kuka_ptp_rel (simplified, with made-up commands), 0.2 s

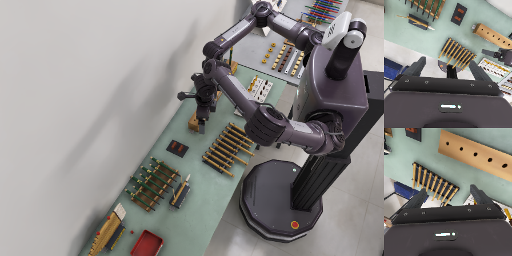R joints 90 41 -103 91 -68 17 138, 488 -132 962, -13 30 -95, 5 -95 -31, 110. L joints 131 23 -119 95 -76 36 157, 500 110 1160, 0 0 -100, 0 -100 0, 110. Torso joints 800. Base. Camera 399 836 2220, 11 -53 -84, -99 -17 -3

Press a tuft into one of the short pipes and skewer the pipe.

R: PTP_REL {A1 5.42, A2 -4.47, A3 -5.97, A4 -1.48, A5 0.08, A6 -0.64, A7 0.01}
L: PTP_REL {A1 0.11, A2 -0.05, A3 0.02, A4 -0.09, A5 -0.10, A6 0.14, A7 -0.09}
SET_torso({t1 -1.1})
